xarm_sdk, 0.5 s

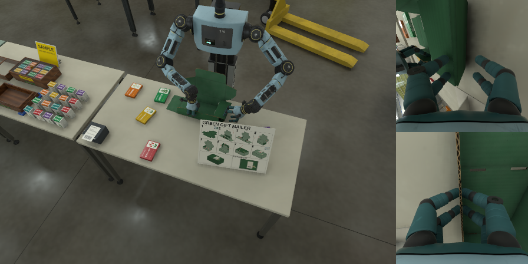R 434 -77 849, 0 0 -100, -99 11 0, 0, tips 18 -8 127, 19 4 126, -19 5 126, -19 -7 127. L 409 166 871, -6 -68 -73, 6 72 -69, 45, tips 18 30 131, 19 -30 131, -19 -30 131, -19 30 131. Base. Camera 1423 316 2190, -52 -20 -83, -29 96 -4
right.set_servo_cartesian([434.3, -76.6, 849.1, 179.8, 0.1, -96.1])
right.set_gripper_position(0)
right.move_thumb(18.5, -8.4, 126.8)
right.move_index(18.6, 4.3, 126.2)
right.move_middle(-18.6, 5.1, 126.3)
right.move_ring(-18.6, -7.4, 127.2)
left.set_servo_cartesian([408.7, 165.7, 871.0, -136.7, 0.2, 175.1])
left.set_gripper_position(339)
left.move_thumb(18.4, 30.4, 131.1)
left.move_index(18.6, -30.3, 131.0)
left.move_middle(-18.6, -30.3, 131.1)
left.move_ring(-18.6, 30.0, 131.1)
base.move(0.0, 0.0, 0.0)

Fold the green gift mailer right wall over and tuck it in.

right.set_servo_cartesian([433.3, -77.4, 839.8, 179.3, -0.2, -96.0])
right.move_thumb(18.6, 6.7, 119.4)
right.move_index(18.6, -17.2, 111.9)
right.move_middle(-18.6, -16.6, 112.5)
right.move_ring(-18.6, 18.0, 110.9)
left.set_servo_cartesian([405.9, 126.2, 879.1, -134.0, 0.1, 175.1])
left.set_gripper_position(223)
left.move_thumb(18.4, 24.4, 130.1)
left.move_index(18.6, -21.3, 129.0)
left.move_middle(-18.6, -20.3, 129.1)
left.move_ring(-18.6, 21.0, 129.1)
base.move(0.1, -0.1, 0.0)
